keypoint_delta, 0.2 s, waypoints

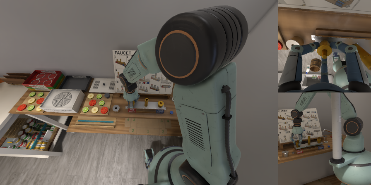R -51 604 328, 0 100 -1, 88 -1 -47, 34, tips 0 -24 146, 21 12 145, -23 12 146. Base. Camera 689, 0 82 57, 100 0 0

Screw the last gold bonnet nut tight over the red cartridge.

R500499500517500499483500501t500522490i475488486m525483485 B500500500
